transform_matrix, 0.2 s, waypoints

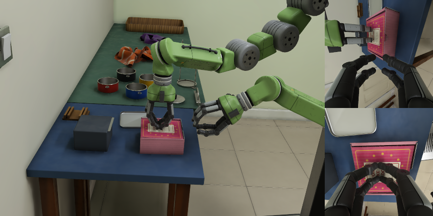R 633 -27 72, 3 0 -100, -99 12 -3, 0, tips 19 -8 146, 18 4 146, -18 8 146, -18 -5 146. L 516 55 106, 83 -11 -54, -54 7 -84, 14, tips 19 15 147, 18 -15 147, -18 -15 147, -18 15 147. Base. Camera 821 1095 652, -16 -90 -42, -99 15 5
right matrix: -0.116 -0.993 0.026 0.633 -0.993 0.116 -0.004 -0.027 0.001 -0.027 -1.000 0.072; gripper: 0.000; thumb: 0.019 -0.008 0.146; index: 0.018 0.004 0.146; middle: -0.018 0.008 0.146; ring: -0.018 -0.005 0.146
left matrix: -0.128 -0.538 0.833 0.516 -0.992 0.073 -0.105 0.055 -0.004 -0.840 -0.543 0.106; gripper: 0.014; thumb: 0.019 0.015 0.147; index: 0.018 -0.015 0.147; middle: -0.018 -0.015 0.147; ring: -0.018 0.015 0.147
base: 0.000 0.000 0.000

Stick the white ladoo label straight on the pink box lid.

right matrix: -0.116 -0.993 0.027 0.628 -0.993 0.116 -0.006 -0.022 0.003 -0.027 -1.000 0.078; thumb: 0.019 -0.005 0.145; index: 0.018 0.000 0.145; middle: -0.018 0.004 0.144; ring: -0.018 0.001 0.144
left matrix: -0.127 -0.538 0.833 0.516 -0.992 0.073 -0.104 0.055 -0.005 -0.840 -0.543 0.105
